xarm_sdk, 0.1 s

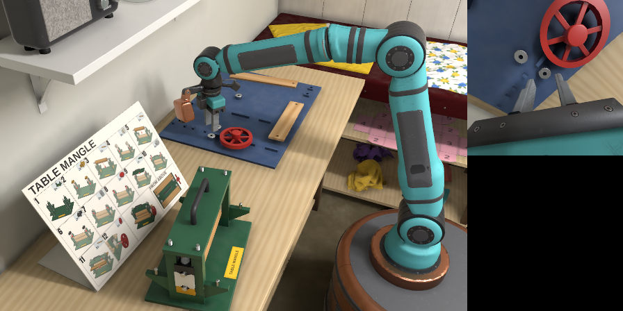R 784 7 69, 0 1 -100, -77 64 0, 37. Base. Camera 299 1205 934, 25 -75 -61, -94 -33 1
arm.set_servo_cartesian([783.8, 6.6, 69.4, 179.7, 0.2, -129.9])
arm.set_gripper_position(283)
base.move(0.0, 0.0, 0.0)

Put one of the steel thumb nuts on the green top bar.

arm.set_servo_cartesian([784.1, 6.8, 65.3, 179.7, 0.2, -129.9])
base.move(-0.1, -0.1, 0.0)
